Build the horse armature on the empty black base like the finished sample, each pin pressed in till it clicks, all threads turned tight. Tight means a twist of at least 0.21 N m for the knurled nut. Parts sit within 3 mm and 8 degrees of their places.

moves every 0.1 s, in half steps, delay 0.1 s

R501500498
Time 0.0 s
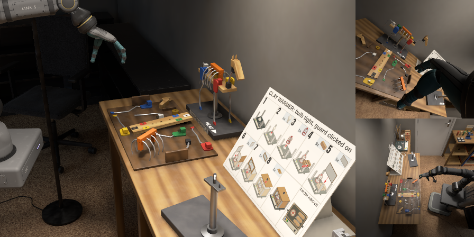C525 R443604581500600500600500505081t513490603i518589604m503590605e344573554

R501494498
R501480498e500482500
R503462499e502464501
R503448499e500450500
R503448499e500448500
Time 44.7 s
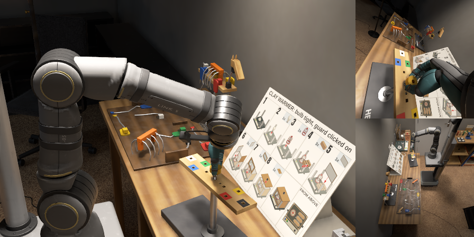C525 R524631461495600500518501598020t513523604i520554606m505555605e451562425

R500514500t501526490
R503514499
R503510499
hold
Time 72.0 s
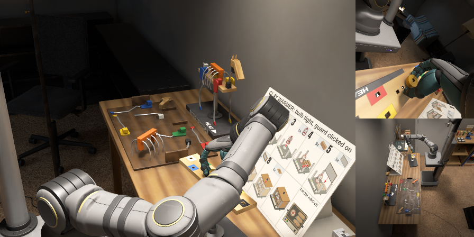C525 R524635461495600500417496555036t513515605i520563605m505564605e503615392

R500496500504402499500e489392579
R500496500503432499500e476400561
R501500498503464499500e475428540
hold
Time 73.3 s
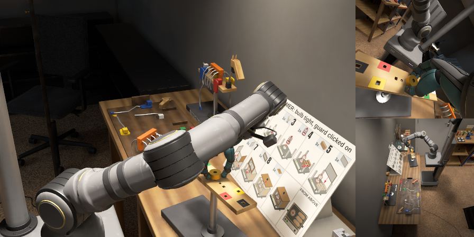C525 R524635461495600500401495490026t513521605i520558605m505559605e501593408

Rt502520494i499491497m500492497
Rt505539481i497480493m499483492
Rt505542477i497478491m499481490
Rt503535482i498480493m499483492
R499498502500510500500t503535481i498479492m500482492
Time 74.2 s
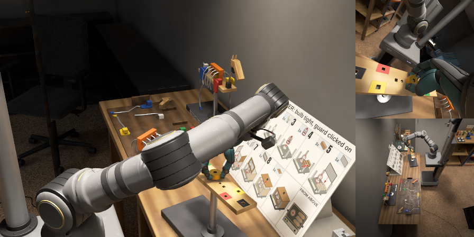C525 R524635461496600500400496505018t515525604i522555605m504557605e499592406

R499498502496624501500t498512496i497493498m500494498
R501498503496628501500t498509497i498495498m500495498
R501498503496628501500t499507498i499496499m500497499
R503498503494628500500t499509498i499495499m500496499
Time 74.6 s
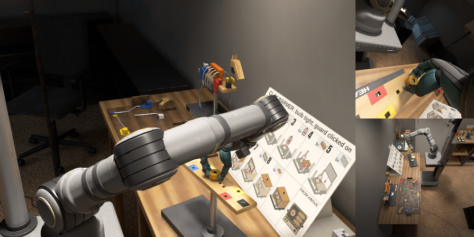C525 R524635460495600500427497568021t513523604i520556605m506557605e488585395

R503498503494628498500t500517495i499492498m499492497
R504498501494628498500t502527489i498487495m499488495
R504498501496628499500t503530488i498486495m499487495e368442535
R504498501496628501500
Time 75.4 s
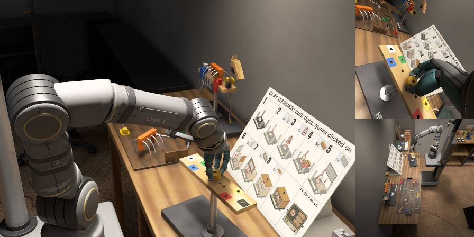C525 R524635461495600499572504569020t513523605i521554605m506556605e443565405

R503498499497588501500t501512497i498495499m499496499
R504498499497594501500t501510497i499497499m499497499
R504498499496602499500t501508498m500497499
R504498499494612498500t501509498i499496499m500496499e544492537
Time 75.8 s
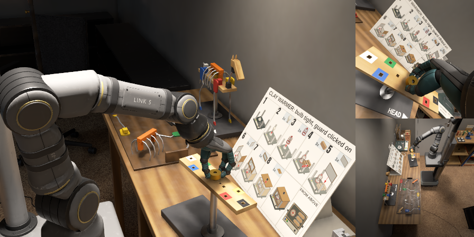C525 R524636461494600500596506528021t513523605i520555605m505557605e443564405

R504498499494620498500t501514496i499494498m500494498e550488563
R505498498494626498500t502521493i498491497m499491497e550488590
R503498497494628498500t503523492i498490497m499490496
R503498497494630498500t503525491i498490497
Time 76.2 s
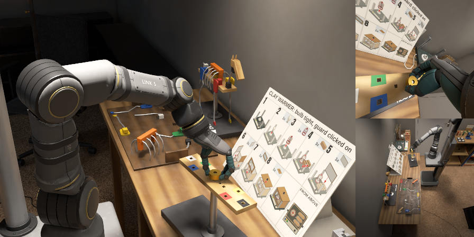C525 R524636461494600500592505460021t512522605i520554605m505556605e451563414

R501496496494630500500m500490496e503516667
R501496498494628500500
R501496498494628500500t502523492m500491496e519550654
R501498498494626498500t502521493i499491498m500491497
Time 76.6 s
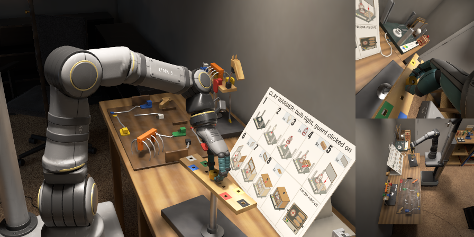C525 R524635461495600500537501407020t513523604i520554605m505556605e453564441

R501498498496626501500t502519494i499491498m500492497e560560592
R499498497496626501500t502517495i499492498
R499498497496624501500t501513496i498493498m500493497e572552543
R498498499496608501500t501510497i498495498m500495498
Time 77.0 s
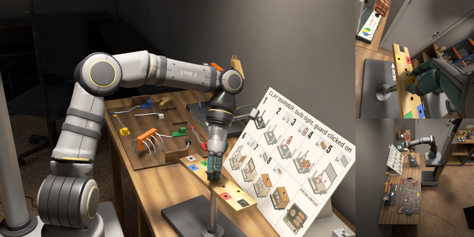C525 R524635461496600500461498408020t513524604i521555606m506557605e461575460

R500498500497584501500t501508498m500496498
R500496500497550501500m499495498
R500496500499524502500t501514496i499492498m499492497
Rt502522492i498488496m499488495
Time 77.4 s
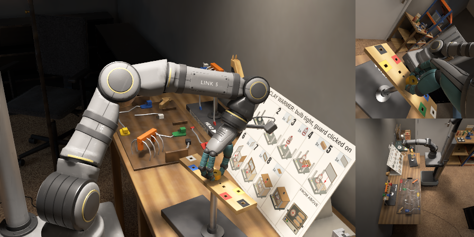C525 R524635461495600500419496442021t513523604i520556605m506558605e470581464

Rt503527489i498485495m499486494
Rt502526490
Rt502520493i498488497m500489496
Rt500508498i499496499m500496499
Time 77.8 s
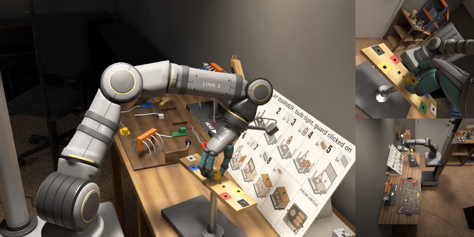C525 R524635461495600500416496445020t514524604i520556606m505557605e471581464

Rt500499500i500501500m500501500
R498498499t500499500i500501500m500501500
Rt500498500i500502500m500502500
Rt499498500i499502500m500502500
Rt499495500i499505500m500505500
Rt499493500i500505500
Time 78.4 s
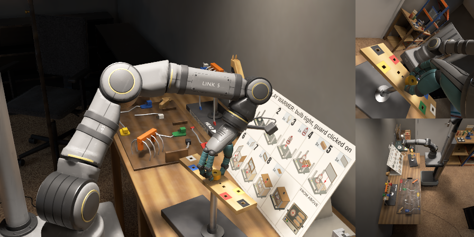C525 R524635461495600500417496445026t514521605i521559606m505560606e471581464

hold
Rt499497500
hold
hold
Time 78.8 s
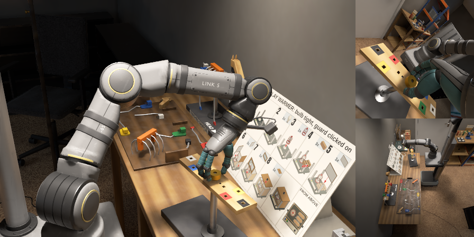C525 R524635461495600500417496445037t513515605i520563606m505564606e471581464

R501498498500498500500
R501498498501480498500
R501500498503458499500e479484494
R500500500504426499500
R500500500504400499500e447460477
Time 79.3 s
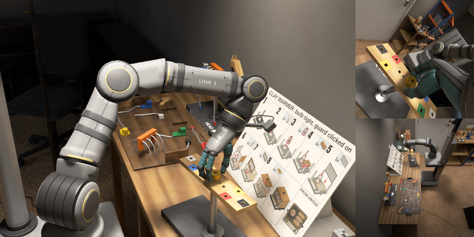C525 R524635461495600500426497433037t513515605i520564606m505564606e469580464

R503498499504382499500
R503498499504374499500e433442438
R501498498504374501500
R501500498506374502500
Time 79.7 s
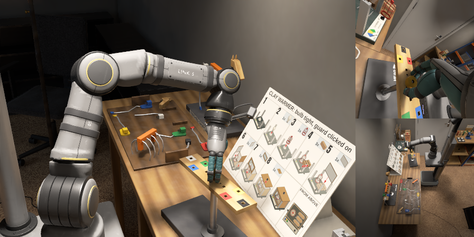C525 R524635461496600500487499401037t513515605i521564606m505564606e459572458

R501500498506374500500
R503500499506374500500
R503500499506376500500e519480313
R504500499506376500500
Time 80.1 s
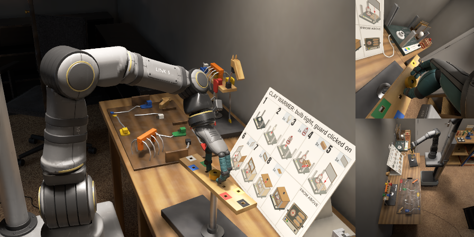C525 R524635461495600500560503420037t513515605i521564606m505564606e452563435

R504498499507376498500
R503498499507376498500e518546332
R503498499507376498500
R503498499504376499500
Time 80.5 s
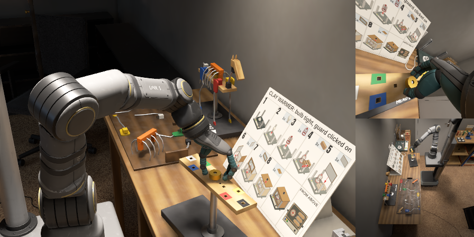C525 R524635461495600500598505483037t513515605i521564606m505564606e457566403

R503498499504376499500
R503500499506376500500
R503500499506374500500
R503502499506374500500
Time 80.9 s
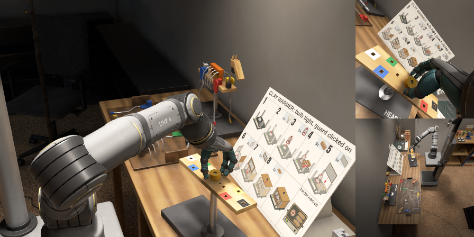C525 R524635461495600500578504563037t513515605i521564606m505564606e467587375

R503504499504374499500
R503504499504374499500e600624494
R502502501504374499500
R500502500506372502500
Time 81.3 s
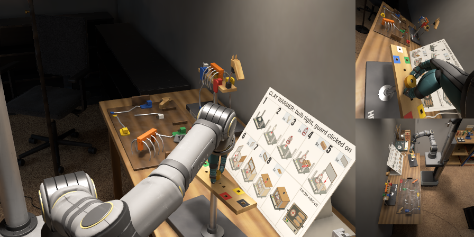C525 R524635461496600500523501597037t513515605i521564606m505564606e479604371

R500502500506374502500e595558566
R500500500504374499500
R502500501504374499500
R501500503504376499500e561484590
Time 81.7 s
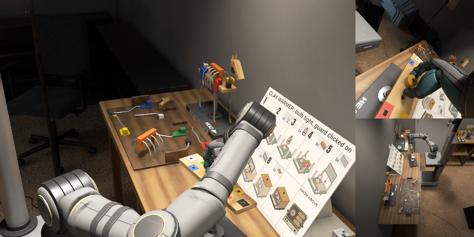C525 R524635461495600500449498586037t513515605i521564606m505564606e495617381

R501500503504392499500e540460578
R500498500504416499500e519446558
R499498497503450499500
Re499472515
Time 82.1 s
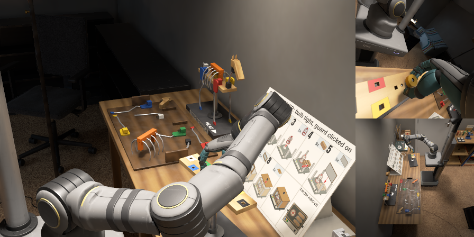C525 R524635461495600500408495540037t513515605i521564606m505564606e504612394

hold
hold
R502500501500500500500
hold
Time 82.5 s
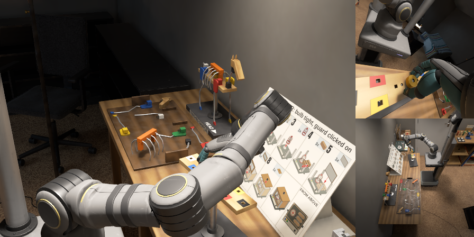C525 R524635461495600500406496535037t513515605i521564606m505564606e504609396

hold
Rt500503500i499496500m500497500
Rt500506500i499494500m500494500
Ri500493500
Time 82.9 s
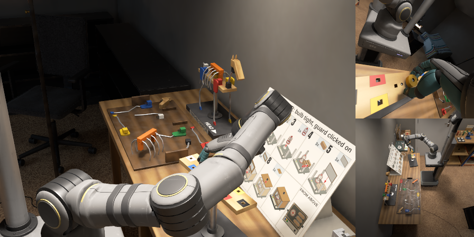C525 R524636461495600500406495535034t513516605i520562606m505562606e504609397

Rt500505500m500494500
Rt500504499i500496499m500497499
Rt502519494i498489496m500490496
R501500498500502500500t503530488i497483494m499485493
R501498498498518499500t503531486i497482493m499484492e485480484
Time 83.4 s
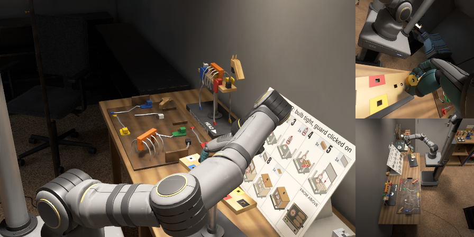C525 R524636461495600500406495535022t513523604i520558605m505557605e504609397

R501498498498542499500t504532485i498481493m499483492e471466468
R500498500496574499500t504530485m500485493
R501498498496602499500t504527488i498483494m500487495
R500496500496618501500t503521491i497487496m501490496
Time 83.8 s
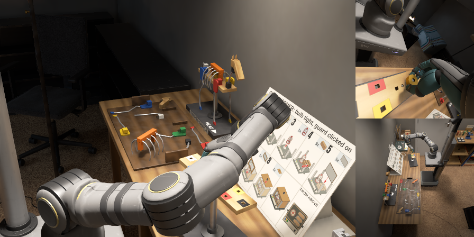C525 R524636461496600500416497554019t512525604i522556605m504555604e500605392

R500496500496624501500t503518494i496489497m501492497
R500496500496626501500t503513496i497491498m501494498
R500496500496626499500t503511497i497493498m500496499
R500496500496626499500t503509497i498494498m500497499e376412491
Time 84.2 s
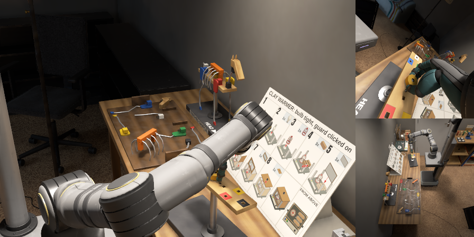C525 R524636461495600499473499596020t512523604i521557605m505555604e484596379

R500496500496626499500t503508498m500498499
R500494500496626499500t503511497i499493498m500497499e373398556
R499496502496626501500t503517495i499490498m500494498
R499498502496626501500t505527489i498485495m499490495
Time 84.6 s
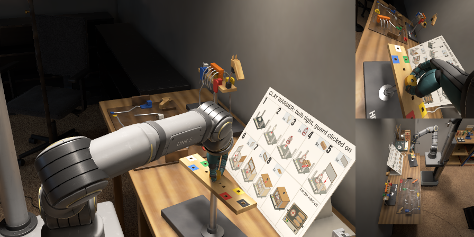C525 R524635460496600500547502588021t512523604i520557605m505555604e461579381

R501500504496624501500t505528489m499489496e423434613
R501500504496624501500i498484495m499489496e465460590
R503498503496626501500t506526490m500490497e509476569
R503498503494628498500t507523492i499487497m500492498e535480568
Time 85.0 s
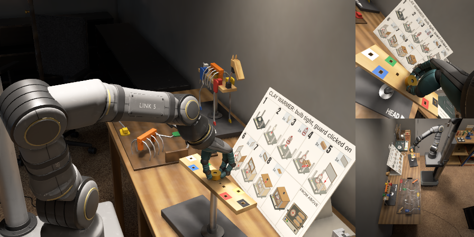C525 R524636460495600500595505532019t510523604i519556605m504554604e446566399

R503498503494628498500t506519494i499489497m501494498e547480583
R503498503494626498500t506514496i499492498m500497499e545482604
R503500503494626500500t506510498i499494499m500498500
R503498503492628499500t507508498i499496499m500499500
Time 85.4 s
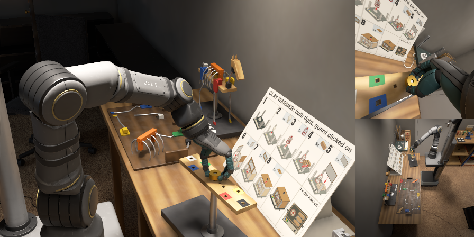C525 R524636460495600500590505457020t510523604i520555605m505554604e453563413

R503496503492628499500t506506499i499497499m500500501e488520685
R503496503494626500500t505505499m500501500
R503496503494626498500t504505499i499497499
R504498501496626499500t504508499m500499500e542562626
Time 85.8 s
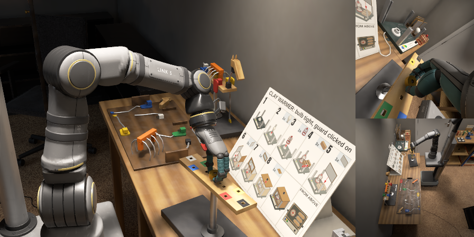C525 R524636460495600499535501406022t511521604i520556605m505555605e452565442

R504498501496626501500t505512497i499495499m500497499
R502496501496626501500t505518495i499491498m500493498e572558564
R502496501496624501500t505519494i499490497m500493497
R503496499496606501500t505518495
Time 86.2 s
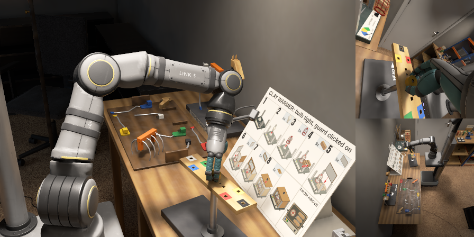C525 R524636461496600499461498408021t512522604i520556605m505555605e461576461

R503496499497584501500t506516496i499491498m500494498
R502496501500552500500t507515496i499492498e528514499
Rt509513496i498493498m500494498
Rt509510498i498495499m500495499
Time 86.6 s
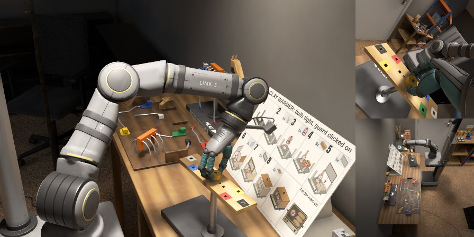C525 R524636461496600499419496442021t509523604i521555605m505556605e470582465

R500496500t508508499i498496499m500496499
hold
Rt502507499i499497499m500496499
Rt500503500i500499500m500499500
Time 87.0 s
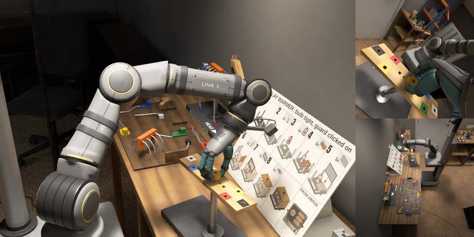C525 R524636460496600499417496445022t515522605i520555605m505557606e470582464

Rt499500500i500501500m500501500
Rt499499499i500501500
Rt499498499i500502500m500502500
Rt499497500i500502500m500502500
Rt499495500i500506500m500505500
Rt499493500i500510499m500507499
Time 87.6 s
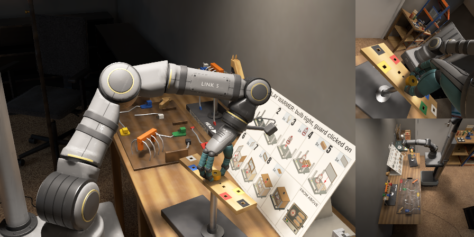C525 R524636461496600500417496445027t514519604i520558606m505559606e470582464

Rt499494500i500507499
Ri500504500
hold
hold
R501498498500498500500
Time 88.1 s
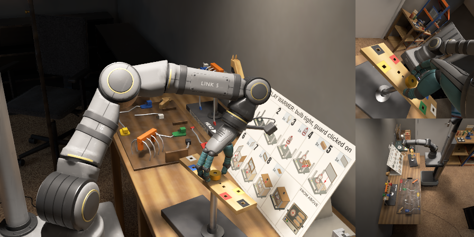C525 R524636461496600500417496444041t513513604i520566605m505566605e470581464

R501498498502480501500
R501498498502456501500
R501500498504422501500
R500500500504396499500e442460479
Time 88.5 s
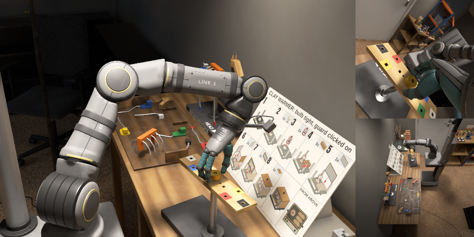C525 R524635461495600500427497432041t513513604i520566605m505566605e468581464

R501498498504378499500
R503498499504372499500e431438432
R503498499504370499500
R503500499506370500500
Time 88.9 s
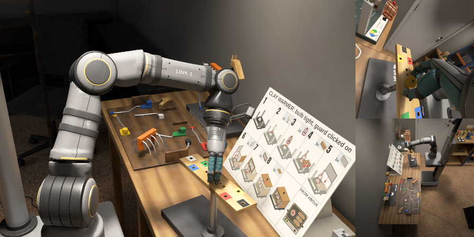C525 R524635461496600500490499401041t513513604i520566605m505566605e457573459

R501500498506370500500
R501500498506372500500e512460309
R503502499506372500500
R504498499506372500500
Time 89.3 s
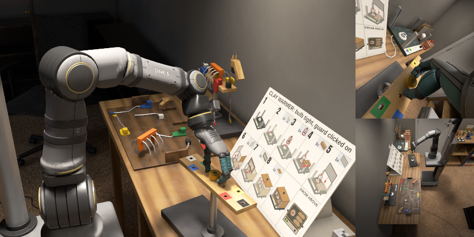C525 R524636461494600500563503423041t513513604i520566605m505566605e452563433

R504498499507370498500
R503498499507372498500
R503498499507372498500
R503498499506372500500
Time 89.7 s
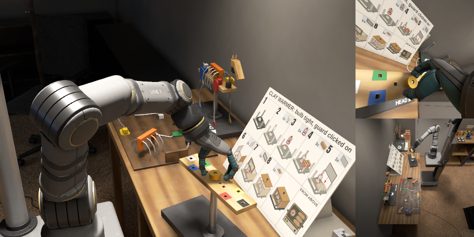C525 R524636461495600500599505491041t513513604i520566605m505566605e459568399

R503500499504372499500
R503500499506370500500
R503502499506370500500
R503502499506372500500
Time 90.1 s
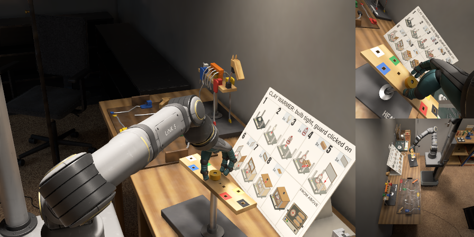C525 R524635461495600500577504564041t513513604i520566605m505566605e467587376

R503502499504390499500
R502502501504412499500
R502502501502446501500
Re523526506
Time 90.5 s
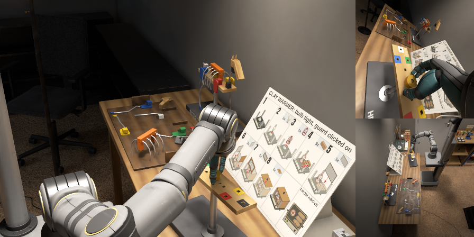C525 R524635461495600500524501597041t513513604i520566605m505566605e480607371

hold
hold
hold
R498498499t500502500i500498500m500498500
R499498497t500508500i500492500m500493500
